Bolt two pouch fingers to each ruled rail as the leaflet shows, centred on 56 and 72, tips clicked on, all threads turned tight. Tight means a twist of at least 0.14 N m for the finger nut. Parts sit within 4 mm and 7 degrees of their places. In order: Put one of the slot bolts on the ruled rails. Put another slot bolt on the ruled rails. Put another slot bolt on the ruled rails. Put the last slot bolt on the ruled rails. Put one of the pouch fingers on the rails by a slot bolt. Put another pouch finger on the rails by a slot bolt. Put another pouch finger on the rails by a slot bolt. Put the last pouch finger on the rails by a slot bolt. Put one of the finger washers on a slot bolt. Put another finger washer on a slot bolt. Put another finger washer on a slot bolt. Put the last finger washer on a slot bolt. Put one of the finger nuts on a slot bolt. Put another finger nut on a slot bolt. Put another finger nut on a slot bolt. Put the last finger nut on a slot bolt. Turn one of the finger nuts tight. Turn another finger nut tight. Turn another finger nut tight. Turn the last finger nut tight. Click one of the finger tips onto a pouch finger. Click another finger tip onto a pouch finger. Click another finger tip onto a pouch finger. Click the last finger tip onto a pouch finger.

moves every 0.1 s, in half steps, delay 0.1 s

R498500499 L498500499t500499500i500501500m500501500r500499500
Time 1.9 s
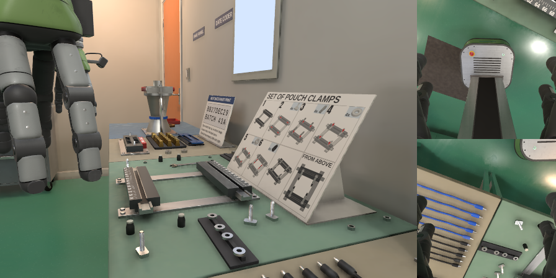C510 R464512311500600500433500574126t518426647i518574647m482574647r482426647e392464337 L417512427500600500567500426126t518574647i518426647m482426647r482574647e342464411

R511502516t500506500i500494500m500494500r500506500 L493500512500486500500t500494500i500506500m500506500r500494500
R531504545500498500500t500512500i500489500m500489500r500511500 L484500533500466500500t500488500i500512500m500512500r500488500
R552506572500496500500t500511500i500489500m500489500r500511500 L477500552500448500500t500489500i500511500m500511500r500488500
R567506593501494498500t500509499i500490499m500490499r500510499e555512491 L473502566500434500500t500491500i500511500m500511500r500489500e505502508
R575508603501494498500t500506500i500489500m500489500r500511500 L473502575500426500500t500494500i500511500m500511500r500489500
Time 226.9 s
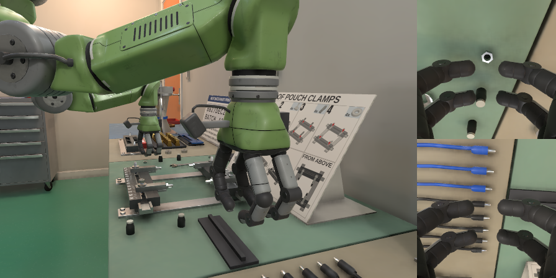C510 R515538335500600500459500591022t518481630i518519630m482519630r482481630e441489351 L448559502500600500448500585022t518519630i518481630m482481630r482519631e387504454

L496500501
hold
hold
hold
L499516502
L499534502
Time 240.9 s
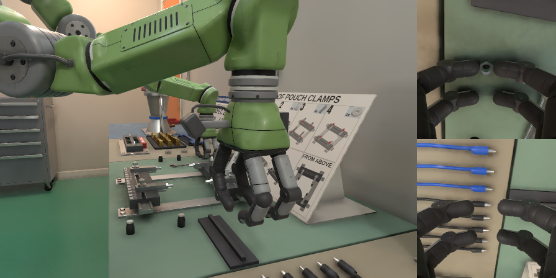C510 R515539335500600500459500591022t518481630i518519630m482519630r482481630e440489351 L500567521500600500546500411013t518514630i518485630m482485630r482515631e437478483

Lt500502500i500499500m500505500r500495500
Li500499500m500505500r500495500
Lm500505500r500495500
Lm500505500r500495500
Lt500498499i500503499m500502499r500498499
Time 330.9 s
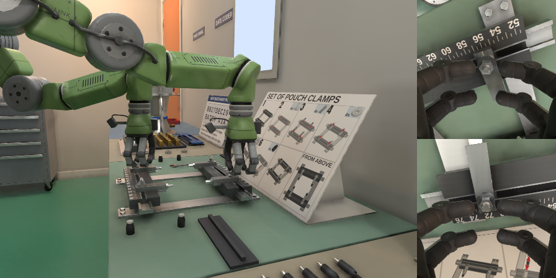C510 R522552424500600500471500596021t518481630i518519631m482519630r482481630e455478384 L455552442500600500496500600022t519519630i518481631m482482631r482518631e377502444

R484500509500390500500 L489502513500390500500
R482500509500388500500 L487500512500388500500
R481498506500390500500 L486500510500390500500
R480498502500390500500 L483500507500390500500
R480500497500390500500 L482500502500390500500
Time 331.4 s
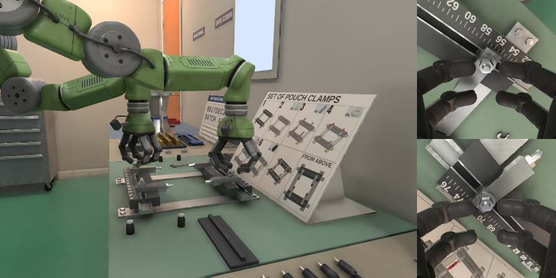C510 R519551427500600500404500527021t518481630i518519631m482519630r482481630e453481385 L452552445500600500414500551022t519519630i518481631m482482631r482518631e375504444

R479500495500388500500 L483500500500388500500
R480500491500388500500 L482500498500388500500
R482498490500392500500 L482500496500392500500
R487500489500408500500 L484500492500408500500
R489500490500428500500 L488502492500428500500
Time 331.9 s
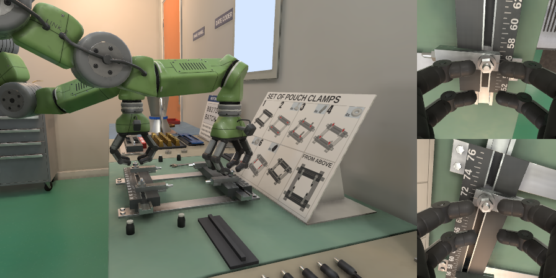C510 R515551426500600500425500434021t518481630i518519631m482519630r482481630e449486383 L448552445501600500411500455022t519519630i518481631m482482631r482518631e371507444

R492500493500458500500 L494500494499458502500
hold
R498498499
hold
Rt500503500i500497500m500497500r500502500 Lt500497500i500503500m500503500r500497500
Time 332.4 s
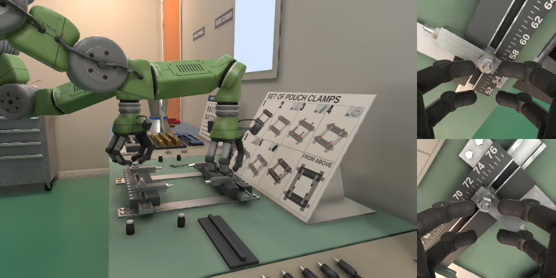C510 R514552425500600500452500412021t518481630i518519631m482519630r482481630e448488382 L447552444500600500431500427022t519519630i518481631m482482631r482518631e371508444

Rt500506500i500495500m500495500r500505500 Lt500494500i500505500m500505500r500495500
Ri500495500 Li500505500m500505500r500495500
Ri500495500m500495500r500505500 Li500505500m500505500r500495500
Rt500502500i500495500m500495500r500505500 Lt500498501i500505500m500505500r500495500
Rt500503500i500495500m500495500r500505500 Lt500497500i500501500m500505500r500495500
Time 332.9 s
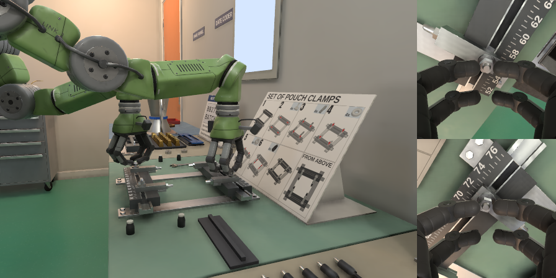C510 R514552425500600500451500413011t518487630i518514631m482514630r482485630e448487382 L447552444500600500431500428012t519514630i518486631m482486631r482514631e371508444

Rt500498500i500500499m500495500r500505500 Lt500502500i500499500m500505500r500495500
Ri500500499m500495500r500505500 Lm500505500r500495500
Rm500495500r500505500 L498502499m500505500r500495500
Rt500502499i500498499m500499499r500501499 Lt500496499i500505498m500503498r500497498
Rt500505498i500494497m500496497r500504497 Lt500493497i500509495m500506495r500494495
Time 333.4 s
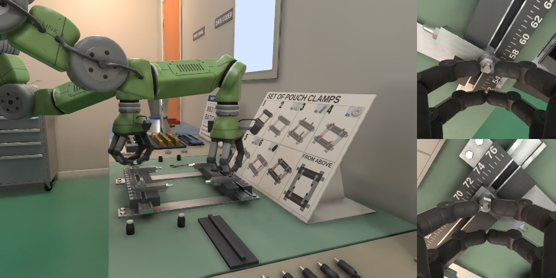C510 R514552425500600500451500413011t518485630i518512630m482507631r482493631e448487382 L447552444500600500431500428013t519515630i518486631m482493631r482507631e371508444

Lt500492496i500511494m500509493r500491493
Rt500504499i500494498 Lm500508494r500492494
Ri500493497m500495498r500505498 Lt500493497i500511494m500509495r500491495
Rt500505498i500491496m500494497r500506497
Rt500506497i500490495m500493496r500507496
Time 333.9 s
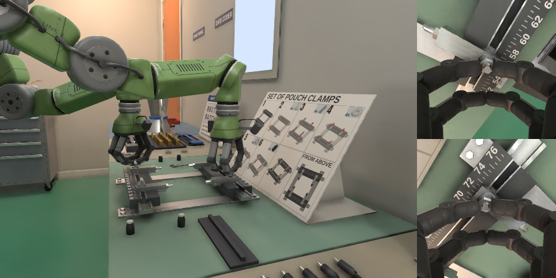C510 R514551425500600500451500413008t518487630i518512631m482506630r482494630e448487382 L447552444500600500431500428008t519512630i518488630m482494630r482506630e371508444

Li500512494
Rt500507496i500488493m500492495r500508495
R496500499500504500500 L498500499501504498500
R499500502500526500500 L501500503501526498500
R502500505500554500500 L505502504500554500500
R506500506500582500500 L509502505500582500500
R510500508500600500500 L513502505500600500500
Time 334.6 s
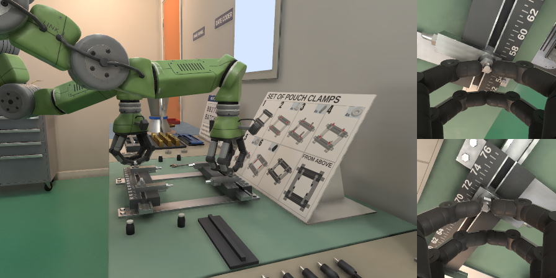C510 R514551426500600500436500423008t518488630i518512631m482506630r482494629e449486382 L448552445500600500418500442008t519512631i518488631m482494630r482506630e371507444

R511500506500610500500 L514500503502610501500
R512500502500612500500 L515500499502612501500
R513500498500610500500 L514502496500612500500
R515500495500610500500 L513502492500610500500
R513500492501612498500 L512502489501610498500
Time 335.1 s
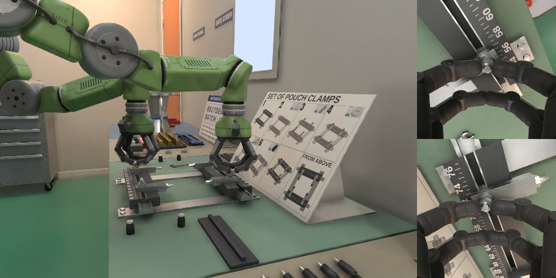C510 R518551427500600499400500508008t518488630i518512631m482506630r482494629e453481385 L452552445500600500406500534008t519512631i518488631m482494630r482506630e375505444

R510500489501612498500 L509502486501612498500
R509500486500610500500 L505502485500612500500
R508500484500610500500 L503502484500610500500
R504500482501612498500 L502502484500610500500
R500500481501612498500 L498502482500612500500
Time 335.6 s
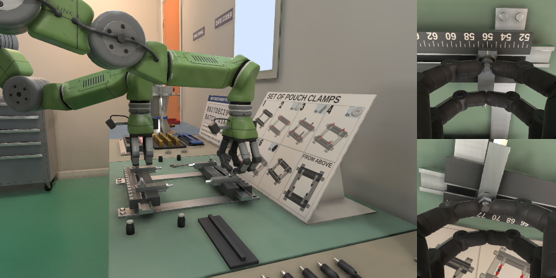C510 R522551425499600499454500589008t518488630i518512631m482506630r482494629e456476385 L454552442500600500478500597008t519512630i518488631m482494630r482506630e377502444

R496500482500610500500 L493500483500612500500
R492500480500610500500 L491500484501610498500
R490500481501610498500 L488502487501610498500
R486500485501610498500 L485502488500610500500
R484500486500612500500 L482502491500612500500
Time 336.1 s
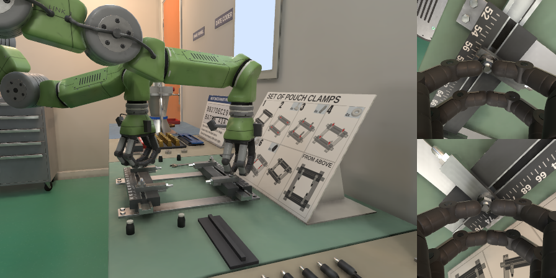C510 R522552420500600500550500587008t518488630i518512631m482506630r482494629e454475382 L453552438500600501570499571008t519512630i518488631m482494630r482506630e376500443

R482500490500612500500 L481502493498612499500
R481500493500612500500 L482502498500610500500
R480500495500610500500 L481502500500610500500
R479500499500610500500 L482502504500612500500
R480500502500610500500 L483502507500612500500
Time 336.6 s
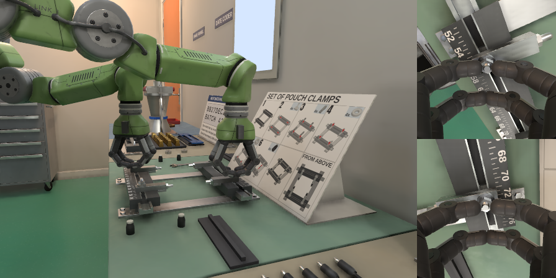C510 R518552418500600500599500514008t518488630i518512631m482506630r482494629e451473380 L450552437500600500599500489008t519512630i518488631m482494630r482506630e371497444

R481500506500612500500 L486502510500610500500
R482500509500612500500 L487502512500610500500
R485500512500612500500 L490502516500610500500
R489500513500610500500 L492502516500612500500
R493500514500610500500 L497502516500612500500
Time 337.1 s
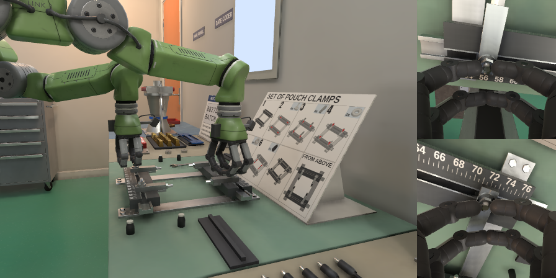C510 R514552420500600500557500418008t518488630i518512631m482506630r482494629e449469381 L446552440500600500535500406008t519512630i518488631m482494630r482506630e368493444

R495500515500608500500 L501502515500608500500
R496502511500592500500 L502502513500590500500
R497502509500570500500 L503502510500570500500
R498500506500542500500 L502502505502542501500e515488501
R497500501500518500500 L499502502502518501500
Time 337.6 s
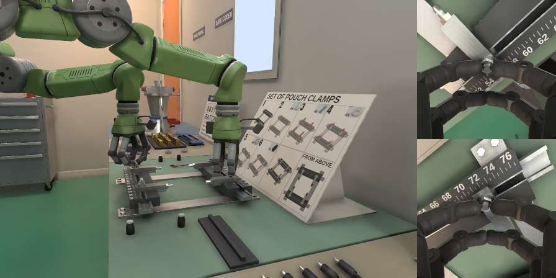C510 R513552424500600500475500403008t518488630i518512631m482506630r482494629e450467383 L446552444500600499451500413008t519512630i518488631m482494630r482506630e368490444

hold
hold
hold
Rt500506497i500489494r500508496 Lt500494497i500510495m500507496r500493496
Rt500503499i500495498m500497499r500503499e508506503 Lt500497499i500504498m500503498r500497498
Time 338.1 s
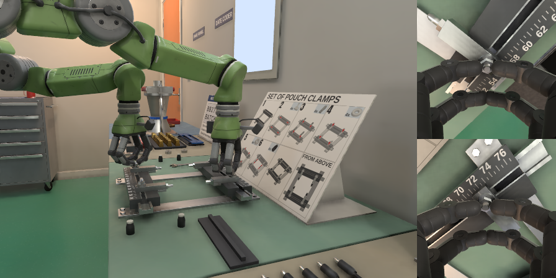C510 R514552424500600500467500406008t518488630i518512631m482506630r482494629e451466383 L447552444500600500444500417008t519512630i518488631m482494630r482506630e368488444

Rt500499500i500501500m500501500r500499500 Lt500501500i500499500m500499500r500501500
hold
Rt500497500i500502500m500502500r500498500 Lt500502500i500498500m500498500r500502500
Rt500497500i500503500m500502500r500498500 Lt500503500i500498500m500498500r500502500
Rt500495500i500505500m500505500r500495500 Lt500505500i500495500m500495500r500505500
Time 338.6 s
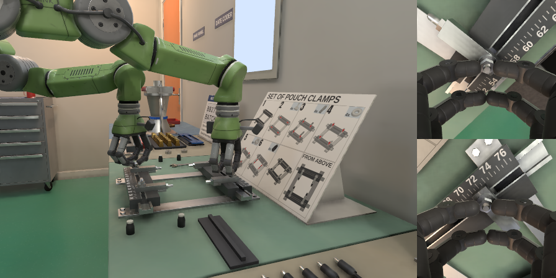C510 R514552424500600500467500406011t518486630i518513631m482508630r482492630e450467383 L447552444500600500444500417012t519514630i518486631m482492630r482508630e368489444

Rt500495500i500506500m500510500r500490500 Lt500507500i500494500m500490500r500510500
Rt500497500i500504500 Lt500504500i500496500
Rr500494501 Lt500501500m500493501
Lr500503501
hold
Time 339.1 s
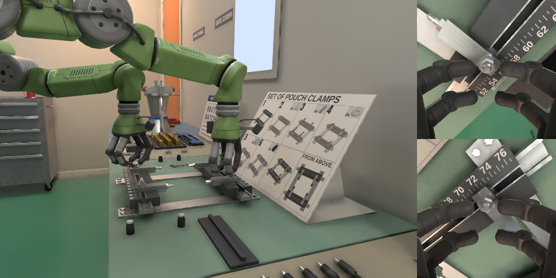C510 R514552424500600500467500406022t518481630i518519631m482518630r482482630e450467383 L447552444500600500444500417023t519520631i518481631m482482631r482518630e368489444

Rt500501500r500499500
Rm500501500
R497500497500498500500 L498500499500498500500
R496500494500478500500 L495500496500478500500
R495498490500452500500 L494500492501452498500
R495498485500424500500 L494500487501424498500
R496500482500402500500 L495500483500402500500
R500500481501392498500 L498500482500392500500
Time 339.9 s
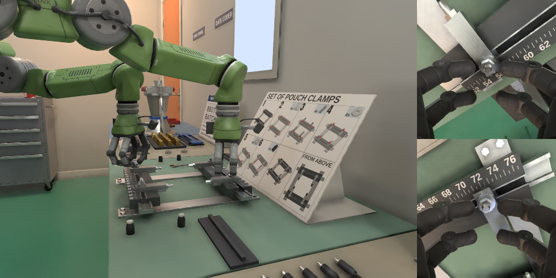C510 R513552423500600500499500400021t518482630i518519631m482519630r482481631e450468382 L446552443500600500473500404022t519519631i518481631m482482631r482518631e367490444

R502500482500390500500 L500500481500390500500
R507500486500388500500 L503500484500388500500
R508500488500388500500 L507500486498388499500
R510500491500390500500 L509500486498388499500
R513498492500390500500 L510500489500390500500
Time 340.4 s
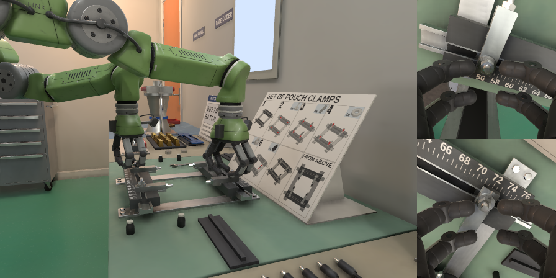C510 R515552419500600500577500436021t518482630i518519631m482519630r482481631e449472380 L447552439500600500559500419022t519519631i518481631m482482631r482518631e369494444

R515498495500388500500 L513500492500390500500
R513500498500388500500 L514500496500390500500e529506497
R511500504500388500500 L515500499500388500500
R511500506500390500500 L514500503500388500500
R507498509500390500500 L513500507500390500500
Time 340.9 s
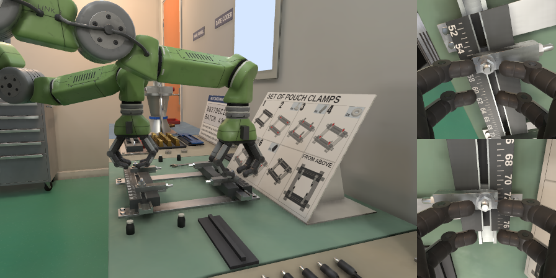C510 R520552419500600500592500540021t518482630i518519631m482519630r482481631e453474381 L451552437500600500599500516022t519519631i518481631m482482631r482518631e373497444

R507498511500390500500 L512500508500390500500
R504498514500388500500 L509500512500388500500
R502498513500388500500 L506500513500388500500
R497498514500390500500 L504500514500390500500
R493498514500390500500 L501500515500390500500
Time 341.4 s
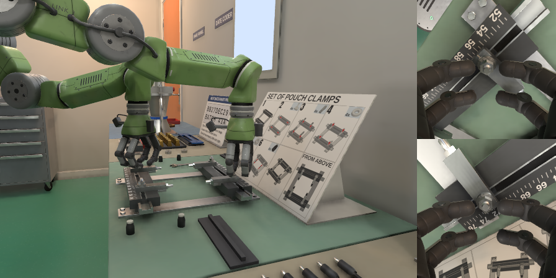C510 R522552422500600500515500599021t518482630i518519631m482519630r482481631e456474383 L454552440500600500539500592022t519519631i518481631m482482631r482518631e377501444

R491498514502388501500 L498500516500390500500
R487500512502388501500 L495500515500388500500
R484498509501390498500 L491500514500390500500
R482498509501390498500 L487500512500390500500
R481500506500390500500 L486500510500390500500
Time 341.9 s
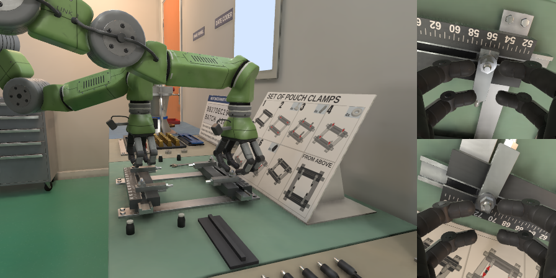C510 R521552426500600500432500573021t518482630i518519631m482519630r482481631e455477385 L454552443500600500452500588022t519519631i518481631m482482631r482518631e377504444

R480498503500388500500 L485500507500388500500e497504501
R479498499500388500500 L482502504500388500500
R479500495500390500500 L480502502500390500500
R481500493500390500500 L482500498500390500500
R482500490500390500500 L482500496500390500500
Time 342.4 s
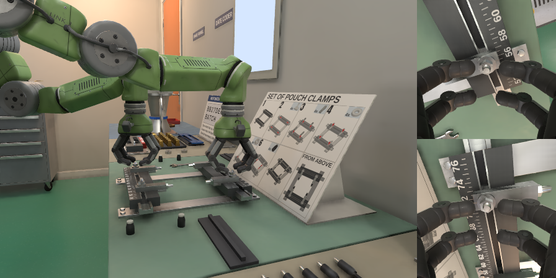C510 R517552427500600500402500481021t518482630i518519631m482519630r482481631e451481384 L450552446500600500400500507022t519519631i518481631m482482631r482518631e373506444

R485498488500404500500 L484500492500404500500
R487500489500422500500 L487500493500422500500
R494498494500452500500 L493500495500452500500
L497500497
Re508516503
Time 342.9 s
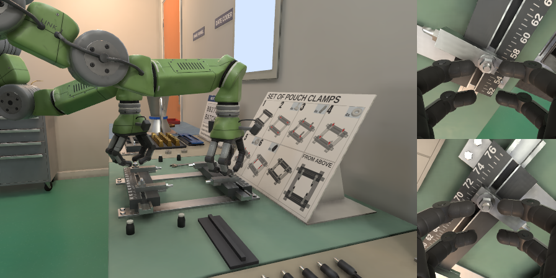C510 R514552425500600500450500413021t518482630i518519631m482519630r482481631e448485382 L447552445501600500430500429022t519519631i518481631m482482631r482518631e370508444

R496500499500500500500
L498500499500500500500
Rt500502500i500498500m500499500r500502500 Lt499497500i500502500m500502500r500498500
Rt500505500i500495500m500495500r500505500 Lt499494500i500505500m500505500r500495500
Ri500495500 Li500505500m500505500r500495500
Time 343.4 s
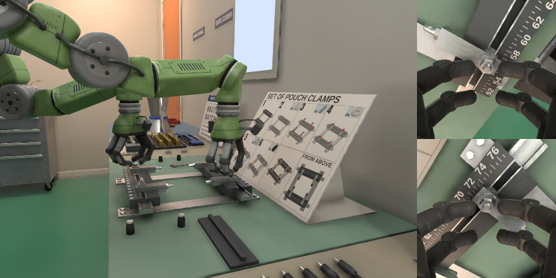C510 R514552425500600500452500412019t518483630i518518631m482518630r482482631e448486382 L447552444500600500431500428020t518518631i518482631m482482631r482518631e371508444

Rt500504500i500495500m500495500r500505500 Lt500496500i500505500m500505500r500495500
Rt500503500i500495500m500495500r500505500 Lt500497500i500506500m500505500r500495500
Rt500503500i500495500m500495500r500505500 Lt500502500i500506500m500505500r500495500
Rt500498500i500500499m500495500r500505500 Li500500499m500505500r500495500
Ri500500499m500495500r500505500 Lm500505500r500495500
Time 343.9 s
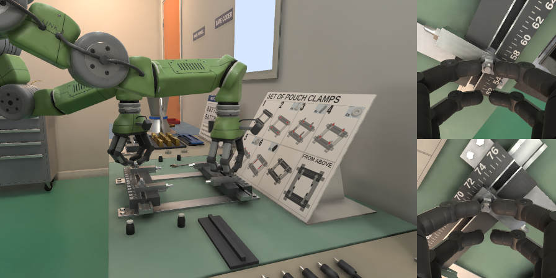C510 R514552425500600500452500412009t518488631i518513632m482510630r482490631e448486382 L447552444501600500431500428011t518515631i518488632m482490631r482510631e371508444

Rm500495500r500505500 Lm500505500r500495500
Rt500501500i500499500m500499500r500501500 Lt500497499i500506498m500503498r500497498
Rt500504498i500495497m500497497r500503497 Lt500493497i500511496m500506495r500494495
Rt500505498i500494497m500496497r500504496 Lt500491496i500514494m500509493r500491493
Ri500494497r500505497 Li500512494
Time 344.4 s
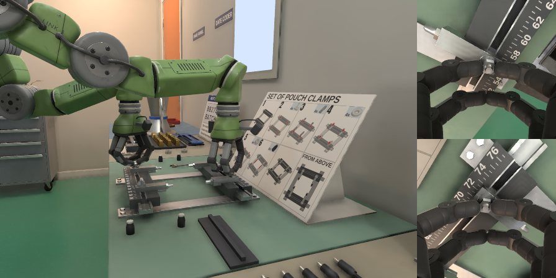C510 R514552425500600500452500412009t518487630i518512630m482507630r482494630e448486382 L447552444501600500431500428009t518514630i518489631m482494630r482506630e371508444

Rt500504499i500493497m500495498 Lm500509495
Rt500505498i500492496r500506497 Li500513493
Ri500491496m500494497
Rt500506497i500489495m500493496r500507496
Ri500489494m500492496r500508496
R496500499500502500500t500507496i500488493m500491495r500509495 L498502499500502500500
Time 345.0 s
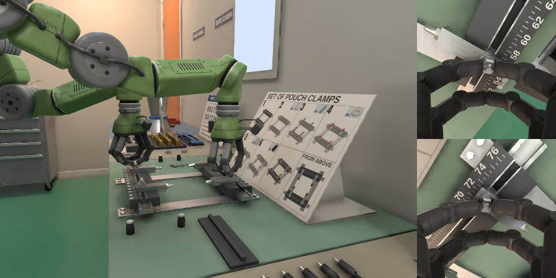C510 R514552425500600500452500412009t518488630i518512631m482506629r482494630e448486382 L447552444501600500431500428009t518514631i518489631m482494629r482506629e371508444

R498500499500522500500 L499502502500522500500
R501500504500548500500 L503502503500548500500
R506500506500576500500 L507502505502578501500
R508500507500598500500 L511502506502598501500
R511500506500608500500 L514502503500608500500
